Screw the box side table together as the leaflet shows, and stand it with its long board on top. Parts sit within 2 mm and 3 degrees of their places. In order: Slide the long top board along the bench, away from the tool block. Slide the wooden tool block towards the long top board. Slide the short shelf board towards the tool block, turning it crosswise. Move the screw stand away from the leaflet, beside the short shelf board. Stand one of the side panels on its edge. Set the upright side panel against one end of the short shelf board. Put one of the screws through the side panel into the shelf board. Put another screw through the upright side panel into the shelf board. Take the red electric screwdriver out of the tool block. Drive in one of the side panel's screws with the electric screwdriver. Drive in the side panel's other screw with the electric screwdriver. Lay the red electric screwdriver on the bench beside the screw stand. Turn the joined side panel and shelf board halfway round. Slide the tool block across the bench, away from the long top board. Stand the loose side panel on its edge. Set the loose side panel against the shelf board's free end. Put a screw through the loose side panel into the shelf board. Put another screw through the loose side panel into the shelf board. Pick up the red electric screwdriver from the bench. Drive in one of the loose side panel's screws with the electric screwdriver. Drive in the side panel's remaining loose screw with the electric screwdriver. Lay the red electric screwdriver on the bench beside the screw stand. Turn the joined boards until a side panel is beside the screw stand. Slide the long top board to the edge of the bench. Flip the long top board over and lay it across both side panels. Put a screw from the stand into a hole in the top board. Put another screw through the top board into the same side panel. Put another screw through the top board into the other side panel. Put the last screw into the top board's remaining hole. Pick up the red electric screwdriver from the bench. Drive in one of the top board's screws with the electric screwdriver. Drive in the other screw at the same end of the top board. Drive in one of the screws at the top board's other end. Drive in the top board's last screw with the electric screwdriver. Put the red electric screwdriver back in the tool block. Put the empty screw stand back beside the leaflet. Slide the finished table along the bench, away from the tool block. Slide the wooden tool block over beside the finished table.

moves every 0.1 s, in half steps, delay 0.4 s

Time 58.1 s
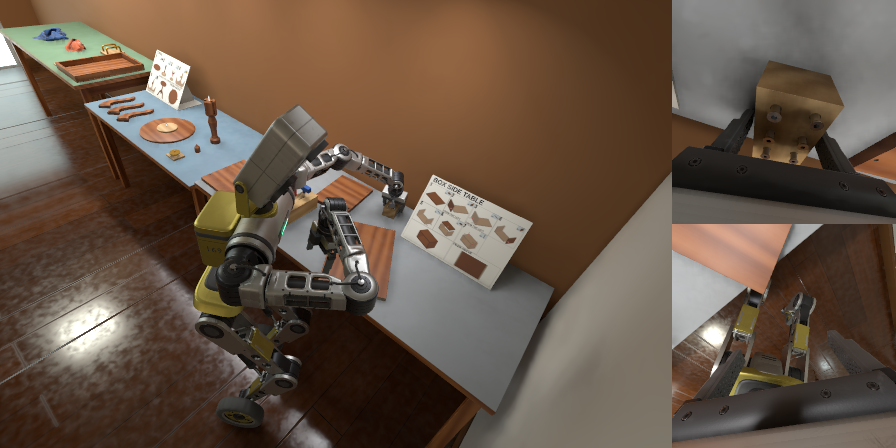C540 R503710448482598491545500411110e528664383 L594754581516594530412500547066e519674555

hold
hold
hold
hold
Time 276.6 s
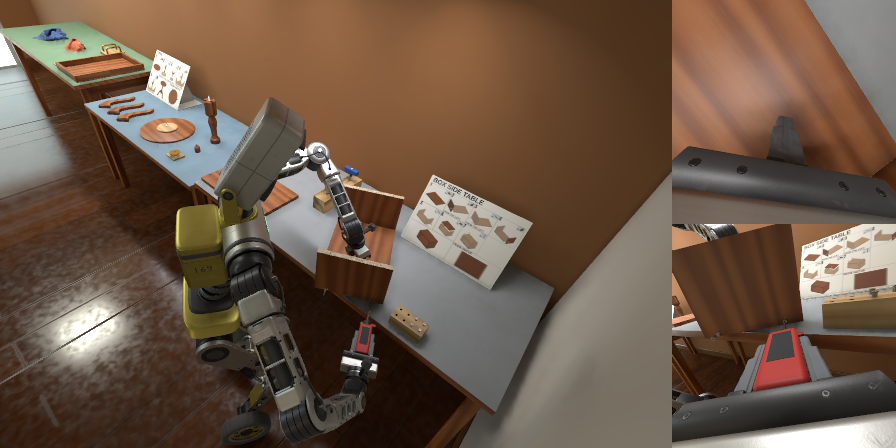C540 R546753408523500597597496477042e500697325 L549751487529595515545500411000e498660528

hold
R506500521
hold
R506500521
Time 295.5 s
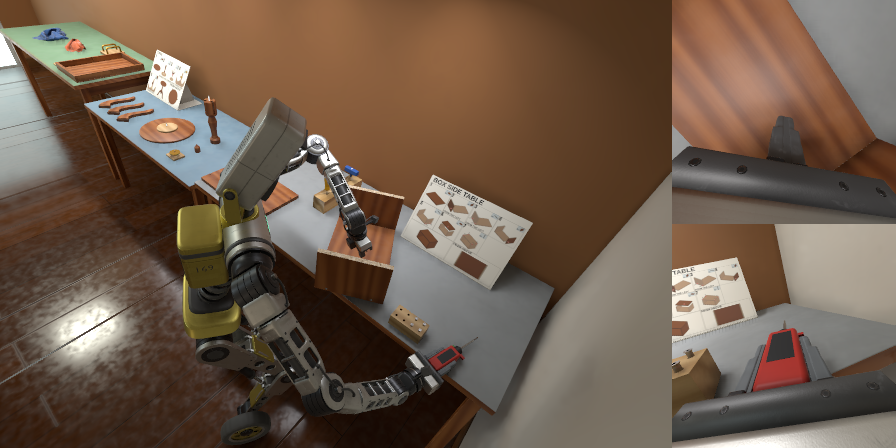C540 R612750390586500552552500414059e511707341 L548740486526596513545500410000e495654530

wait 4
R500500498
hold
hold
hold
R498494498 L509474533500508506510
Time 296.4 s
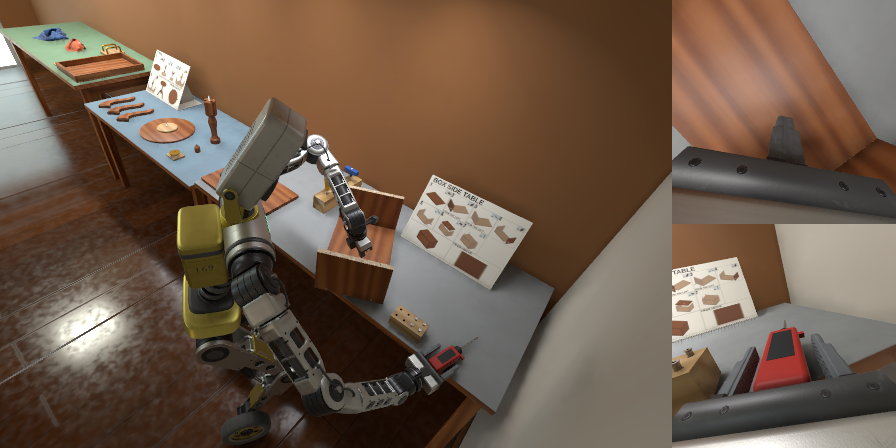C540 R612750390586500552552500414070e511708341 L548740486526596513545500411000e495654530

R492488495 L517446568497518510519
R481472488 L519430584497522510500
R471456484 L515430582499524512511
R475438488 L516428578501526512500
R484430505502498504500 L516428578501526512511
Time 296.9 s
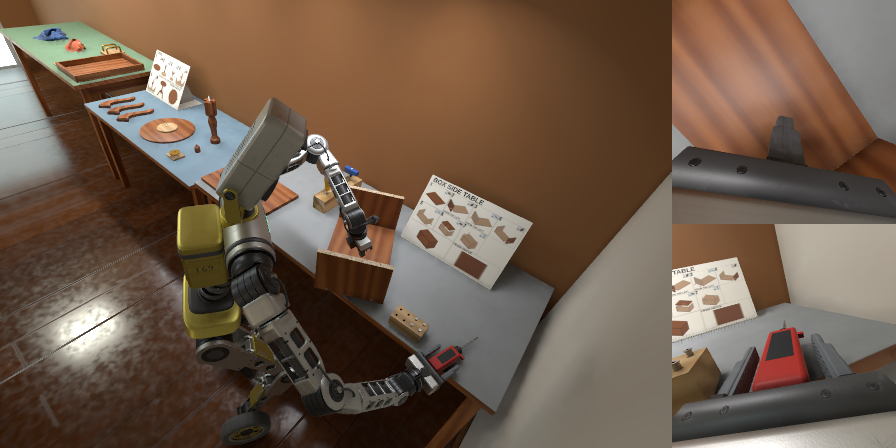C540 R612749390586500552552501414070e510707340 L549736491524596512541501409019e492651535

R499434540511494513500 L514428579503526510500
R508446573520490522500 L512430579503528510513
R515452591524488528500e531492519 L513432583503530512500e488482505
R514452593522486530497e534494525 L513438587503532512506e496486498
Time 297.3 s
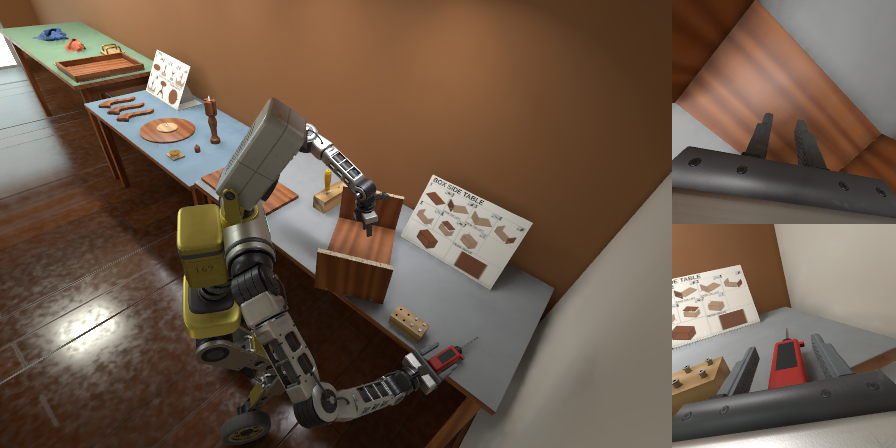C540 R607741387586500551551500414070e506702332 L552723506519598507526502404030e485648541

R515450591521486532500e534498529 L513452591501534512500
R515448591521486534500e531512537 L514472593499534512500
R513442591521486536500e528526548 L515512589495530514500
R509442587519484538500e530524555 L512542577493524513500
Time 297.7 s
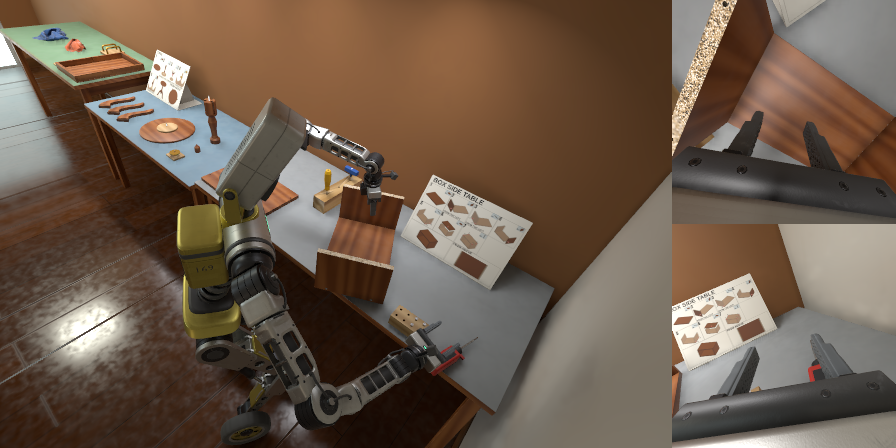C540 R609727403581507558556522420068e510698333 L555706526511599506503505400060e481644544

R505440581517484539500 L506538547
R499434582517482541497 L503514516500504502500
R492430578512482547500 L500500502
R486430573508482551500
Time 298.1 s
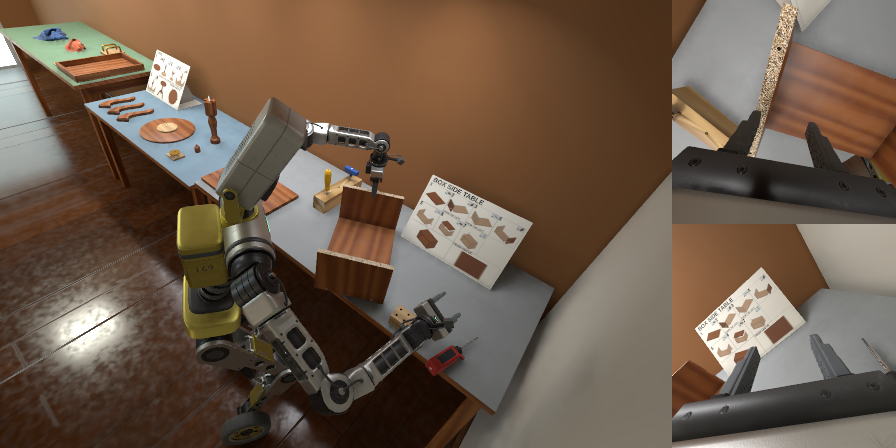C540 R612715423572516568554548431067e516702343 L558704545502600501480501402060e486650541

R473428564504480554500
R459430557497480558500
R443438539487480557500
R428452526477482556496
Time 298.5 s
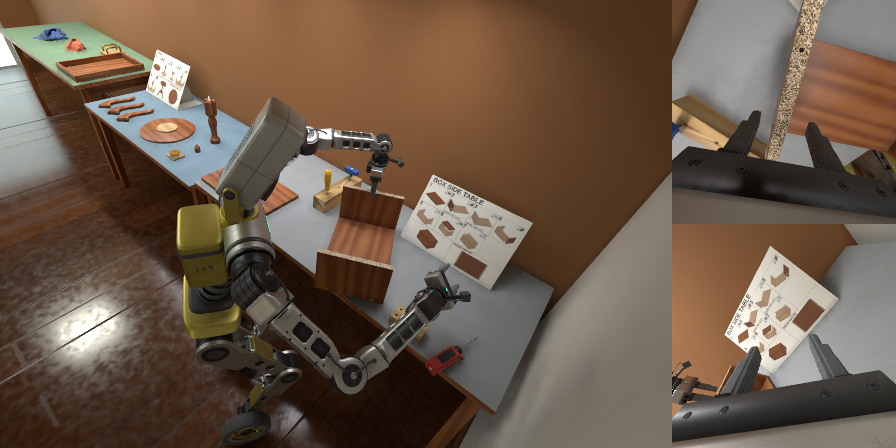C540 R612701440555529579543571444064e527696354 L559707548500600500476500403060e487651540

R415470511468486552500
R404486500460490547500
R395504489455494540500
R391520483451498532500
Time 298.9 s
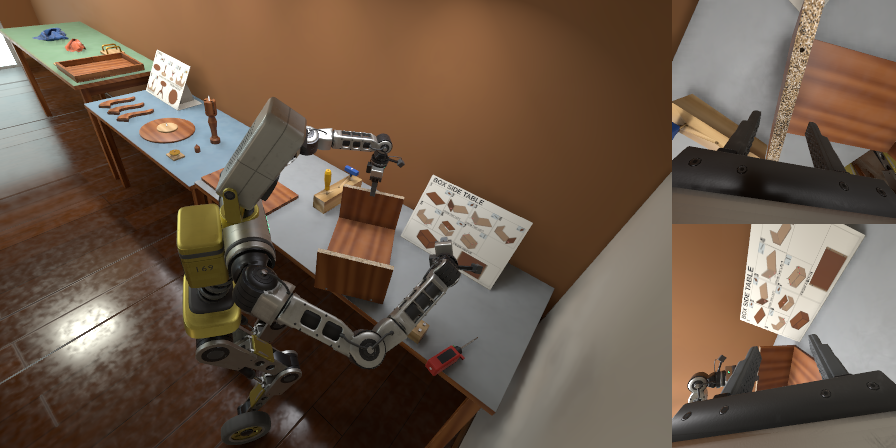C540 R602687450526550583517582445064e535682363 L559707549500600500476500403060e487651540

R393534483450502524500
R397542486450506518500
R400548492453508510500
R402552496455510504500
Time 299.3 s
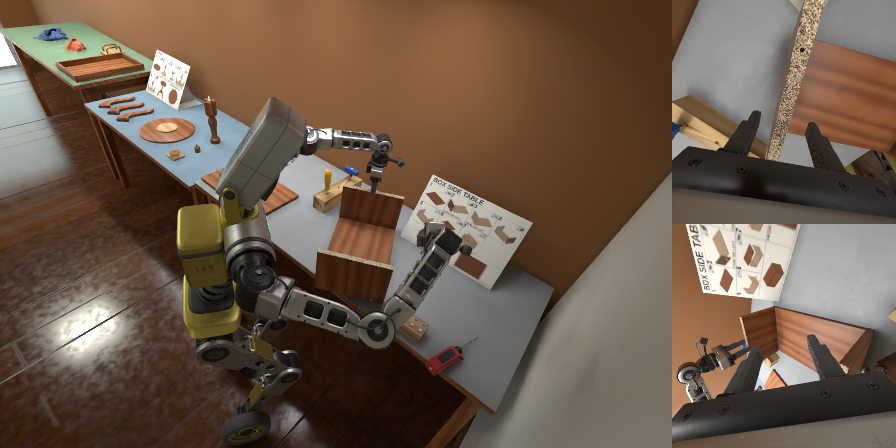C540 R581684450502576565496565424060e538672365 L559707549500600500476500403060e487651540

R405554502458510503500
R409552509460512499500
R411552515462512495500e510482553
R418548515466512493500e507478559
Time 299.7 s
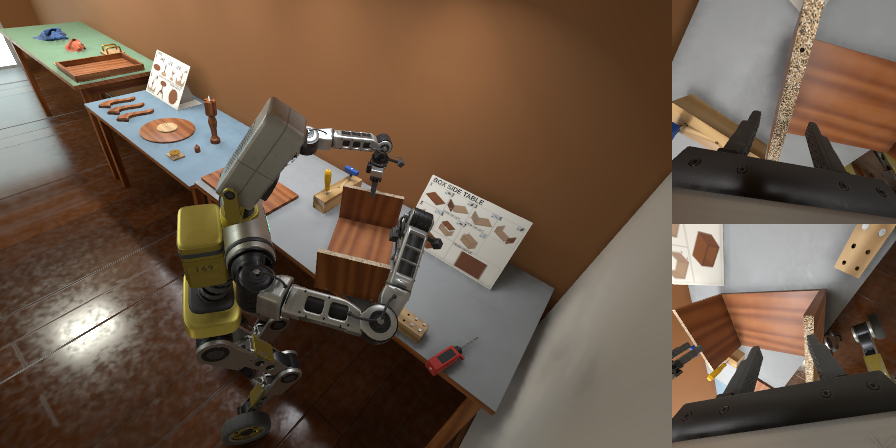C540 R559693448495594534486533407060e539669367 L559707549500600500476500403060e487651540

R451530510480508496500e503486540
R484510505e501494516
hold
hold
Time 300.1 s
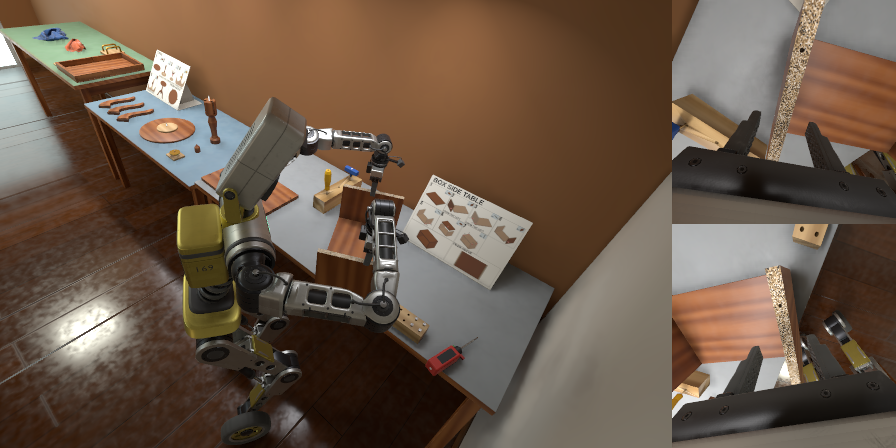C540 R539705450499600506478505403060e540666378 L559707549500600500476500403060e487651540

R500500500
hold
L500498500
hold
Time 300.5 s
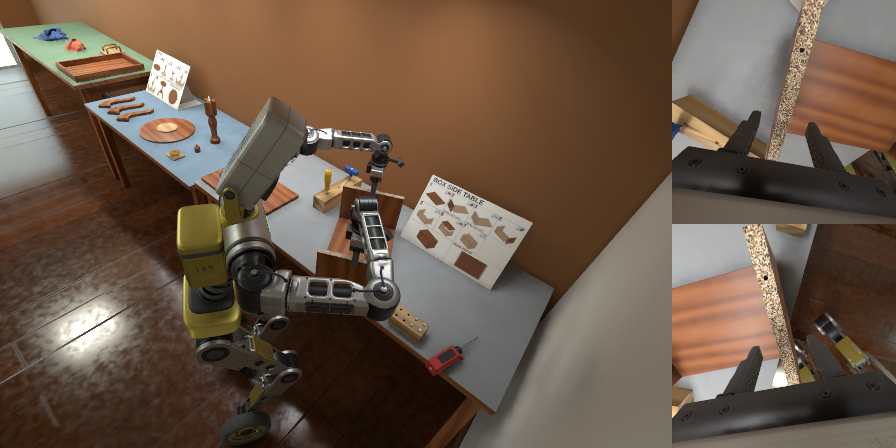C540 R535707451500600500476500403060e540665380 L559707549500600500476500403060e487651540

L502498500
hold
hold
hold
R498522500500500500493 L500522500500500500493
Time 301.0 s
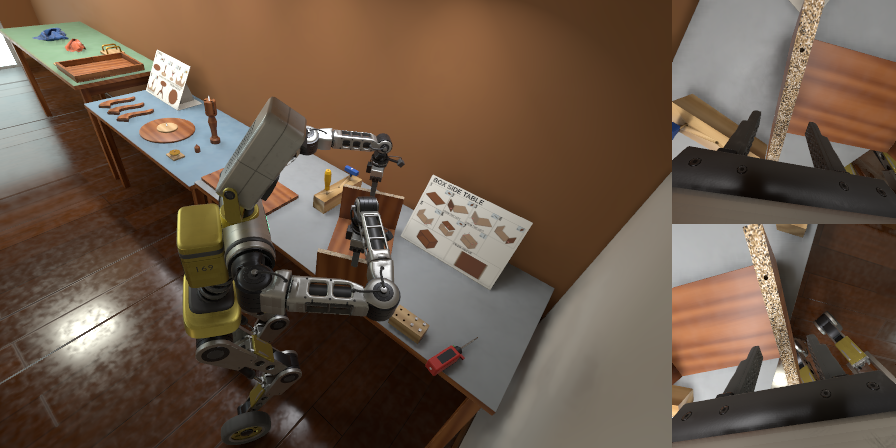C540 R535707451500600500476500403060e540665380 L559707549500600500477500403060e487651540

R498544500500500500486 L500544500500500500486
R500556500 L500556500
R500554500500502500493 L500554500500502500493
R498544502 L502544500
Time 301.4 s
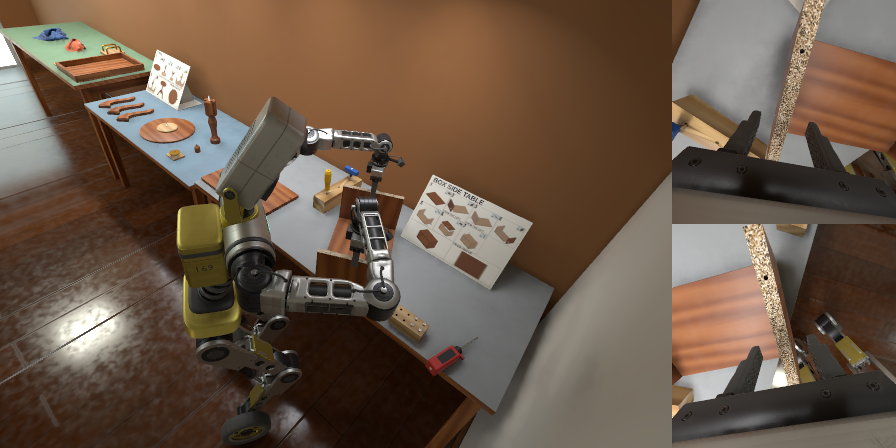C540 R535709451500600500476500403053e540666380 L559708548500600500476500403053e487652540

R498532502 L502534500
R500518500 L500518500
L500506500
R500500500
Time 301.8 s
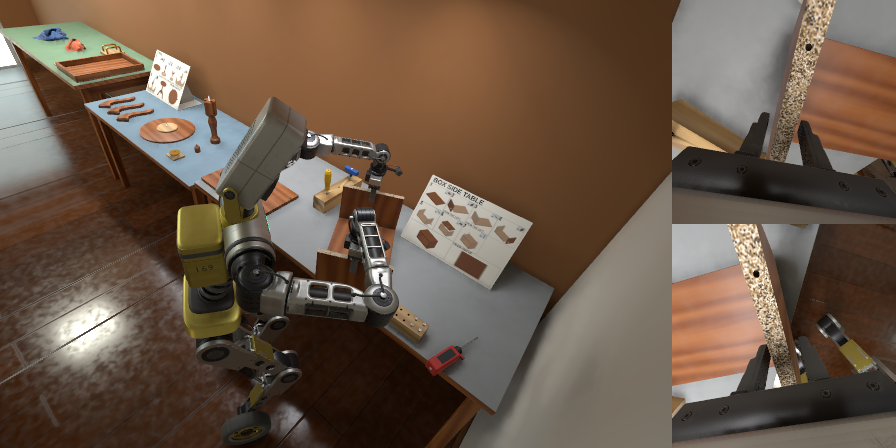C540 R535720451500600500475500403039e540672379 L559719549500600500476500403039e488657541

R500500500500500500489 L500500500500500500489
hold
R500500500
hold
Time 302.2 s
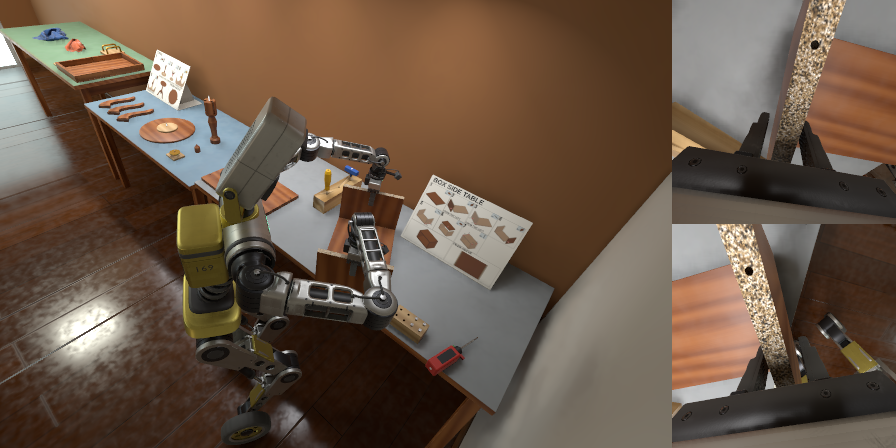C540 R535722451500600500475500403039e540673379 L559722549500600500476500403039e488658541

R500500500500500500472 L500500500500500500472
hold
hold
hold
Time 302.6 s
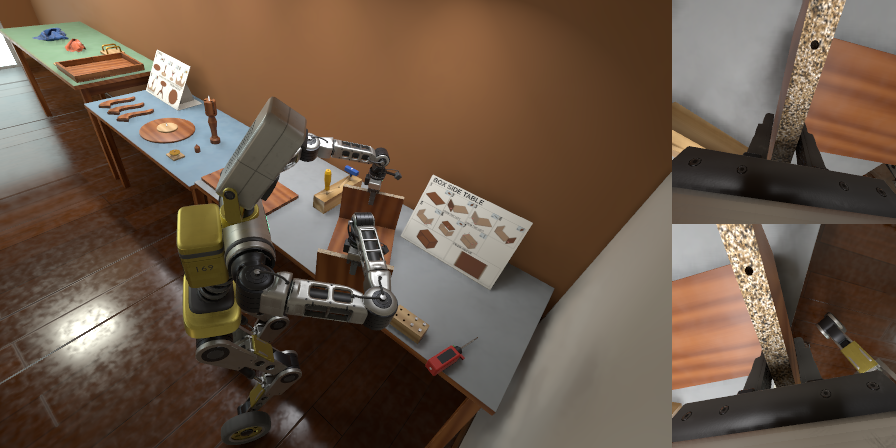C540 R535722451500600500475500403028e540673379 L559722549500600500476500403028e488658541

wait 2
R500488500 L500488498
R502478500500500500500 L498476498500500500500
R510470495500494500500 L486470497500494500500
R519470488502488498500 L472468496500486498500
R532480483502478498500 L454472492500478498500
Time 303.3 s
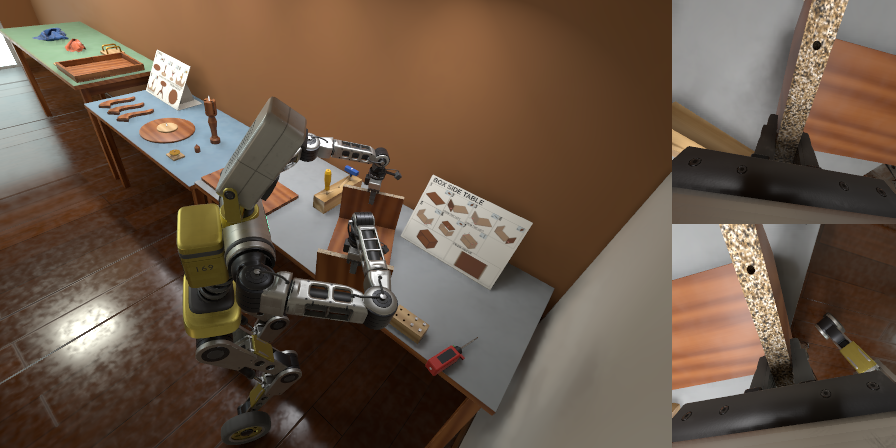C540 R535722451500600500476500403018e540673379 L559722549500600500476500403018e488658541

R544480481502472498500 L442478493500472500500
R548484482500470500500 L435486487498468500500
R547486484500470500500 L433490485498468500500
R547490488500470498500 L435490481500468500500
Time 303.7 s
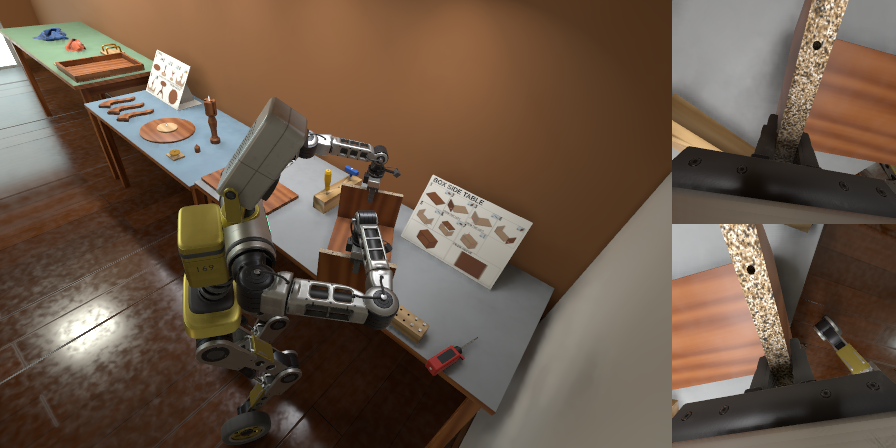C540 R538719449500600500483500402018e540671377 L555719548500600500483500401018e482654546

R547490490500470498500 L436490477500470500500
R547492494500470498500 L436490473500468500500e448488522
R546490498500470500500 L436490471500468500500e450488518
R544490502500470498500 L438490467500470500500e453492516
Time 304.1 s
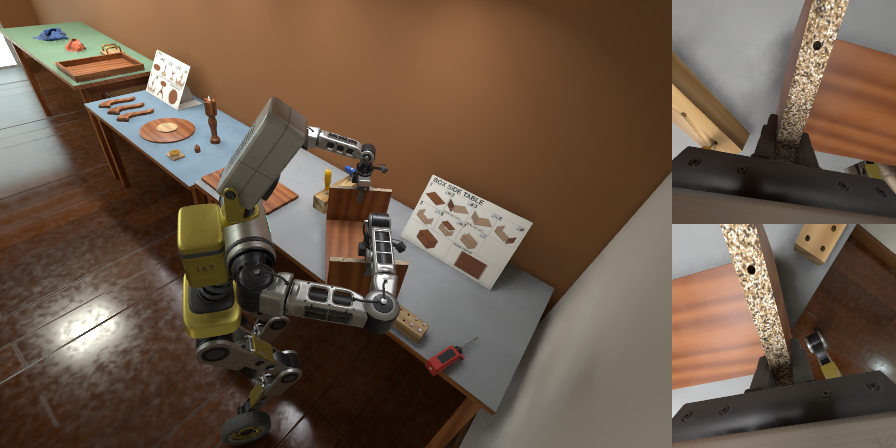C540 R548718445499600500507500400018e540670374 L541718546500600500507500400018e469651554

R542490503500470498500 L439490465500470500500e457498515
R542492507500470498500 L439490461500468500500e459500513
R541492511500470500500 L441490459500468500500e463498509
R539490513500470500500 L443492455498470500500e467498507
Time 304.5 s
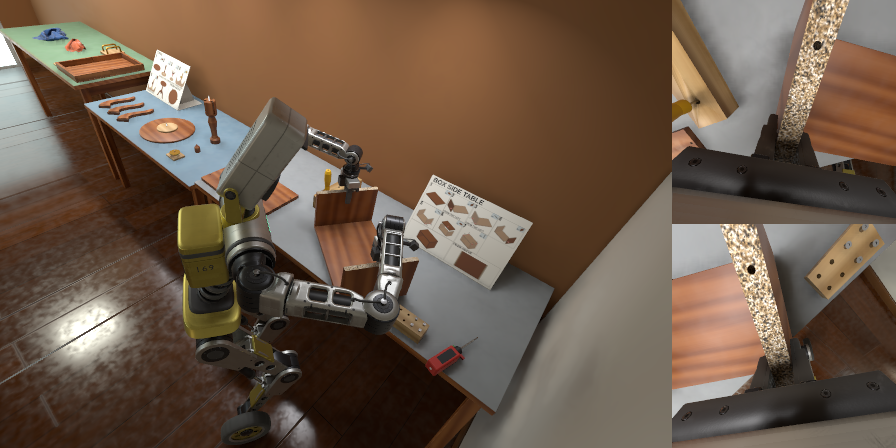C540 R559718444499600500531500405018e540670375 L528718540500600500531500405018e458650559

R537490515500470498500 L446492451498470500500e473500506
R535490519500470498500 L446492449500470500500e478500504
R532492521500470498500 L450492450500470500500e484498503
R525494518500476500500 L461494457498476500500e490498501
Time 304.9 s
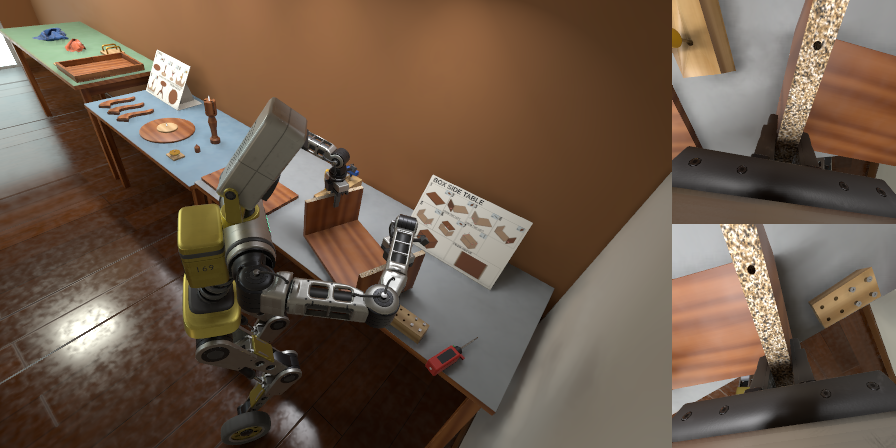C540 R568718446499600500553500415018e540669380 L515717531500600500553501415018e450650561

R517496511500484498500 L473498468498484500500e496498500
R510506505500492498500 L485506483500492500500e500500500
R504512502 L495512494
R500512500 L498512500
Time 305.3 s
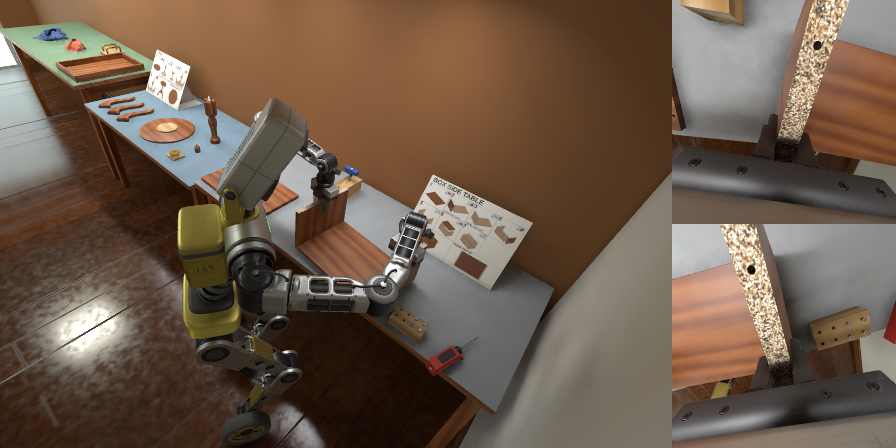C540 R576718450499600500571500430018e540668388 L504718521500600500571500430018e446650562

R500512498500502500532 L498514500498500500532
R500504498 L498506500
hold
hold
